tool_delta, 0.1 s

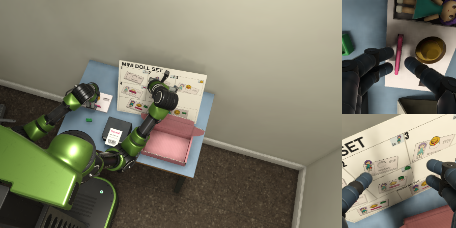R 64 1396 720, 30 79 54, 88 0 -48, 71, tips 0 -45 145, 12 44 146, -12 43 146. L -289 1634 727, 0 100 -5, 24 5 97, 14, tips 0 16 146, 12 -15 147, -12 -15 146. Base. Camera 2477, 6 92 38, 100 -6 0

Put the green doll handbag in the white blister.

R500500500500500500501t500500500i500500500m500500500 L500497481500500500501t500500500i500500500m500500501 B500500500
